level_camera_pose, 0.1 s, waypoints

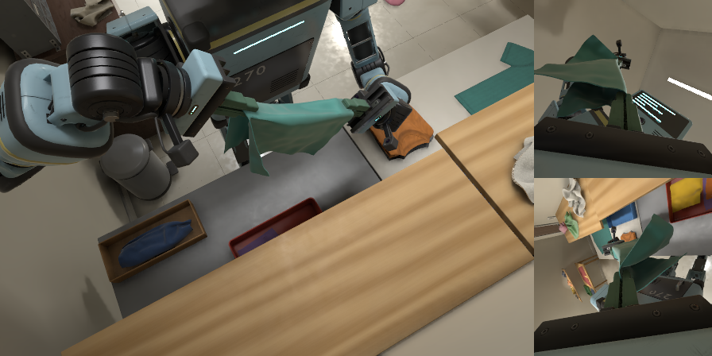R -55 426 289, 65 71 28, -65 71 -28, 2. L 128 574 384, -67 -66 -32, 60 -75 29, 2. Base. Camera 1045, -5 93 37, 100 6 0
R486606322565571528435571472002 L532643346433434468560425529002 B500500500

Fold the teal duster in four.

R486606322565571529435571472002 L532644346433434468560425529003
